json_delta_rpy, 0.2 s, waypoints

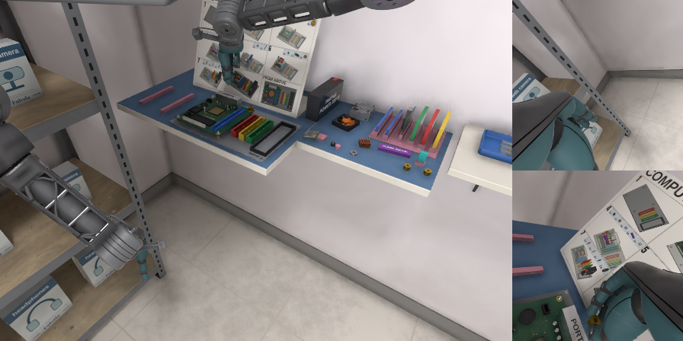R 495 -51 978, 0 0 -100, 98 22 0, 7, tips 15 36 124, 24 58 125, 6 58 125, -10 43 56. L 75 112 632, -1 0 -100, -88 -48 1, 96, tips 15 12 123, 21 -106 124, 4 -106 125, -13 -107 122. Camera -371 -267 1364, 76 11 -64, 15 -99 0

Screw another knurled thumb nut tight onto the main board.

{"right": {"position": {"x": 21.0, "y": 43.2, "z": -8.7}, "rotation": {"roll": 0.0, "pitch": 0.0, "yaw": 4.0}, "grip": 0.00, "thumb": {"thumb_x": 1.0, "thumb_y": 13.0, "thumb_z": -4.0}, "index": {"index_x": -2.0, "index_y": -6.0, "index_z": -2.0}, "middle": {"middle_x": -0.4, "middle_y": -5.7, "middle_z": -2.8}, "ring": {"ring_x": 0.0, "ring_y": -0.4, "ring_z": 0.3}}, "left": {"position": {"x": 0.2, "y": -0.1, "z": -0.1}}}
